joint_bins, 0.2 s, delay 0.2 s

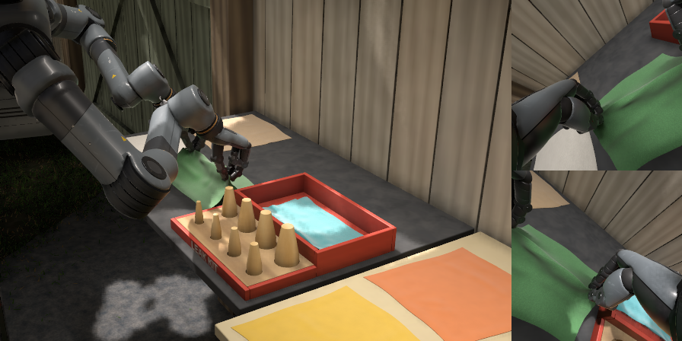R joints 32 43 -62 121 15 -75 64, 500 -32 69, 1 1 -100, 97 25 1, 0, tips 17 33 123, 24 48 124, 6 46 124, -14 42 56. L joints 43 69 -80 137 15 -83 105, 449 160 69, 0 2 -100, -96 -27 0, 0, tips 19 -44 122, 25 -59 123, 6 -50 124, -14 -43 56. Torso joints 666. Base. Camera 113 -1460 722, 27 87 -40, 95 -30 0

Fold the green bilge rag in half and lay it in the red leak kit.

135 127 136 133 139 117 126 0 128 128 128 128 128 128 128 128 128 128 128 128 136 135 137 136 143 126 123 0 128 128 128 128 128 128 128 128 128 128 128 128 128 128 128 128
